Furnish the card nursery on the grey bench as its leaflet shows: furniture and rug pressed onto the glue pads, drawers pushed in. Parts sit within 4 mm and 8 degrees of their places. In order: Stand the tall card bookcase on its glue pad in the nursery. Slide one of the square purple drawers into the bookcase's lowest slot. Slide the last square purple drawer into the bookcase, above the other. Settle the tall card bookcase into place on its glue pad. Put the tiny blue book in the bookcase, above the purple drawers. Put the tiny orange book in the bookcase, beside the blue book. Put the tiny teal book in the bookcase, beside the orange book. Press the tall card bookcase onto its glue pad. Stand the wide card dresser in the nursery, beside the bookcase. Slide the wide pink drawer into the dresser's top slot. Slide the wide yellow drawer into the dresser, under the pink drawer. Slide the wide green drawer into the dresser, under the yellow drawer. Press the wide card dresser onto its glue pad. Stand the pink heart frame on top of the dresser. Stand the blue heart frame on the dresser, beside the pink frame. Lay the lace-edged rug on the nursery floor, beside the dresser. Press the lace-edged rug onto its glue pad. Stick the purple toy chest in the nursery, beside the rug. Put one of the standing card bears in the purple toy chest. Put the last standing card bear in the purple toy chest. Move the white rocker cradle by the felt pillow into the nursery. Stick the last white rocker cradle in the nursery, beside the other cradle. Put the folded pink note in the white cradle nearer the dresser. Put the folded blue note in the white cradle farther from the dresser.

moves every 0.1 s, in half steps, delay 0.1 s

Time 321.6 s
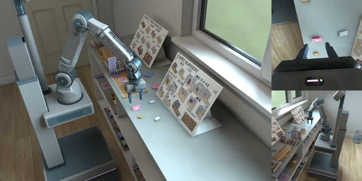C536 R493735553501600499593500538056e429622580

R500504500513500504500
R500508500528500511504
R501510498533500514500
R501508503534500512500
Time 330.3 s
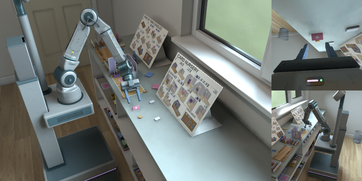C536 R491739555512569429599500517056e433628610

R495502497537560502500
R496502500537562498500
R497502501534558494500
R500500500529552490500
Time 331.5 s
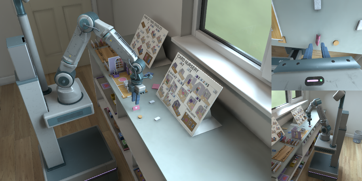C536 R492738553494600496548499413027e433625584

R504500497505520489500
hold
hold
R501520498
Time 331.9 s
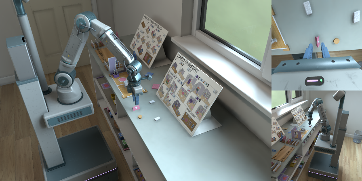C536 R493738553500600500537500407027e432624583

R499538497
R499542497
R498530499
R498516499
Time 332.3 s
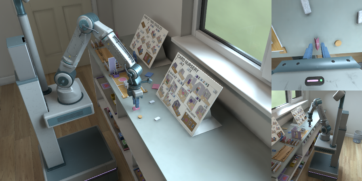C536 R493745552500600500537500407027e436627582

hold
hold
R501500498498498499480
hold
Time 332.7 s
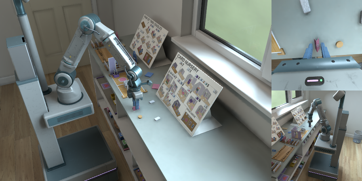C536 R493747552500600500537500407025e437627582

R500498500500500500500
hold
hold
R500500500500500500497
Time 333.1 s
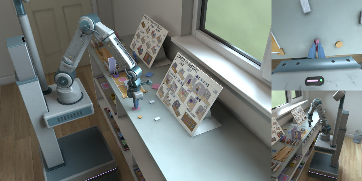C536 R493747552500600500538500407007e437627582

hold
hold
R500478504
R498456513
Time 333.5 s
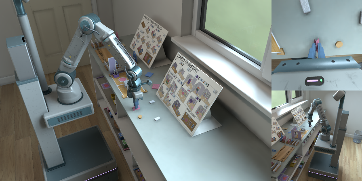C536 R493745553500600500538500407007e435626582

R492448543
R488452574
R483460594
R481470598
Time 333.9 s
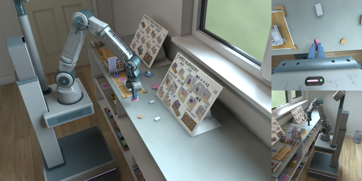C536 R490735566500600499538499407007e425621588

R483478592502500501500
R486482582
R487484572
R486488569502500501500
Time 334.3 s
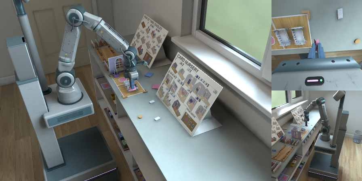C536 R487730585500600500538500407007e417618592

R485490580
R483492592
R483502598
R483514592
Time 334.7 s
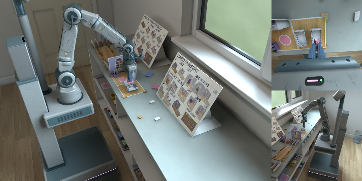C536 R484729604500600501537500407007e414617596

R487522572
R490520547502500501500
R496512522
hold
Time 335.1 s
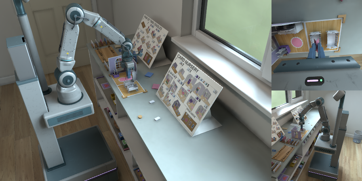C536 R481733615499600501537501407007e416618599

hold
R500500500
R500502500
R500514500
R498528499499502502500
